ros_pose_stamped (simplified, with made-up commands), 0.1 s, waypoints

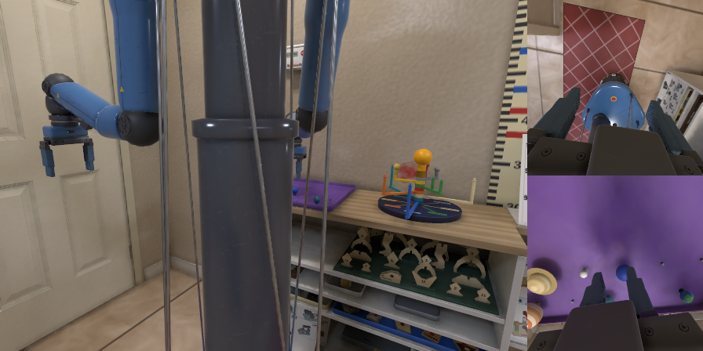R 534 -272 83, 0 -1 -100, -58 -82 1, 32. L 279 450 186, 2 3 -100, 76 -65 0, 94. Base. Camera -613 29 339, 97 -15 -21, -15 -99 -1
right_pose: {position: {x: 0.5340, y: -0.2723, z: 0.0829}, orientation: {x: 0.953, y: -0.304, z: -0.001, w: 0.004}}
right_gripper: {position: 0.0323}
left_pose: {position: {x: 0.2788, y: 0.4504, z: 0.1861}, orientation: {x: -0.907, y: -0.421, z: -0.015, w: 0.008}}
left_gripper: {position: 0.0940}
base: {forward: 0.0000, left: 0.0000, turn_left: 0.000}

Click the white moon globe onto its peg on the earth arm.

right_pose: {position: {x: 0.5570, y: -0.2151, z: 0.0689}, orientation: {x: 0.938, y: -0.346, z: 0.003, w: -0.001}}
left_pose: {position: {x: 0.2785, y: 0.4499, z: 0.1865}, orientation: {x: -0.907, y: -0.422, z: -0.015, w: 0.009}}
